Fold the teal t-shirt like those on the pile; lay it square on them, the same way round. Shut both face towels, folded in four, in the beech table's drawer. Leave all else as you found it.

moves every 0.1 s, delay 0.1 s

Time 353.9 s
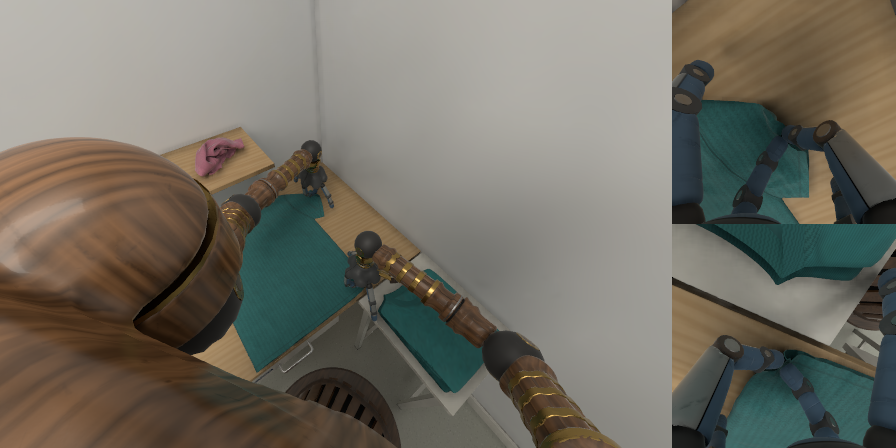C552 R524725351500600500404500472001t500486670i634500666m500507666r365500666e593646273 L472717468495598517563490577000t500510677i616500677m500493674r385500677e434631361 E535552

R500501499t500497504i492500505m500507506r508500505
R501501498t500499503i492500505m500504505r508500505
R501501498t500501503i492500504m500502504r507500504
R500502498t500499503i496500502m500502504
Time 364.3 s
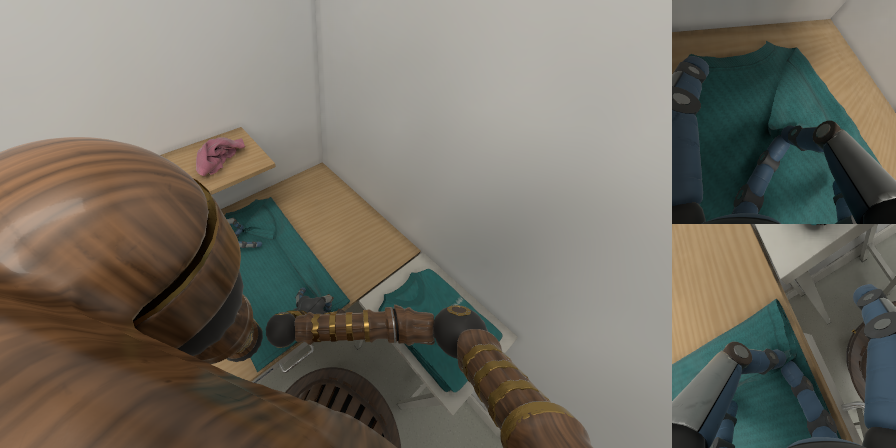C552 R492721325536582545449557436000t500490675i616500677m500509673r384500677e568642286 L395716412545558568539419543000t500510677i630500670m500495674r371500670e438673290 E535552

Lt500497501m500499503
Lt500495500m500503501
Lt500495500m500505501
Lt500494501m500507502
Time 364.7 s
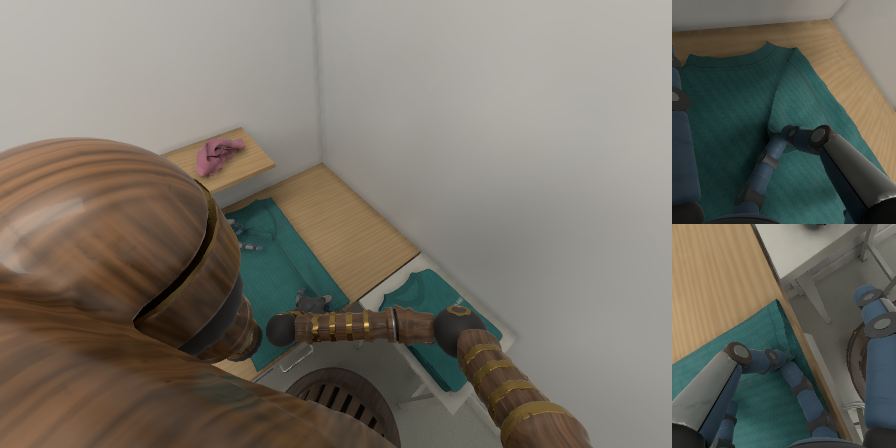C552 R492721325536582545449557436000t500490675i616500677m500509673r384500677e568642286 L395716412545558568539419543000t500508680i646500658m500491680r354500657e438673290 E535552

Lt500494500m500508500
Lt500486491i498500501m500521489r502500502
Lt500474482i495500504m500538475r506500505
Lt500466476i492500507m500548464r508500507
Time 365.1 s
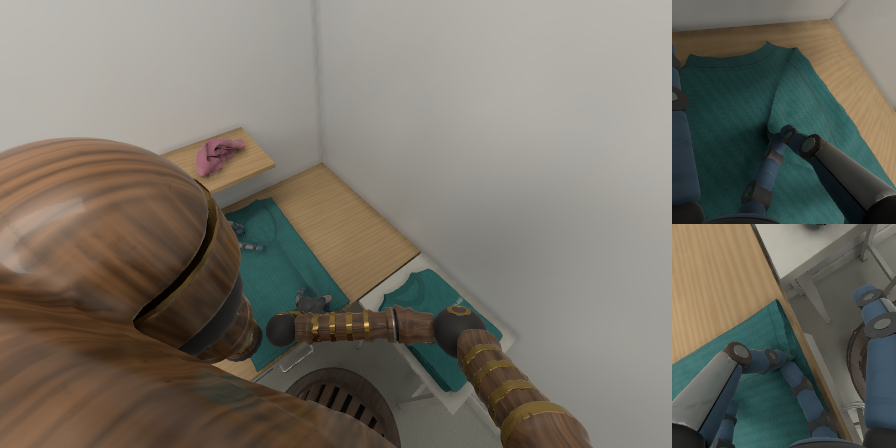C552 R492721325536582545449557436000t500490675i616500677m500509673r384500677e568642286 L395716412545558568539419543000t500507682i644500659m500493682r355500658e438673290 E535552

Lt500467477i492500506r508500507
Li492500506r508500506
Li492500506m500547464r508500506
Lt500500498i492500505m500501498r504500503
